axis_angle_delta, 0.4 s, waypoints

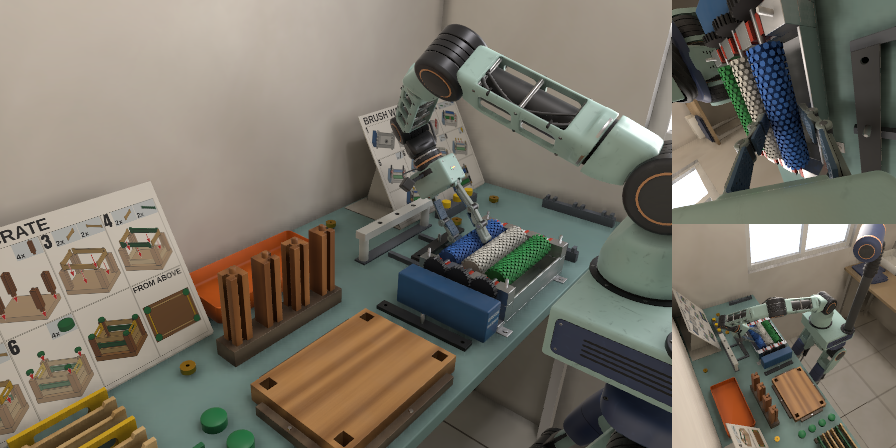R 403 -171 78, -65 0 -76, 76 0 -65, 56. Base. Camera -110 820 654, 61 -66 -45, -73 -68 0

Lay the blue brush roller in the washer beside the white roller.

position: 1.4 -0.1 1.5; rotation: -0.74 -0.17 -0.65 0.5; gripper: 5.6
base: 0.0 0.0 0.0
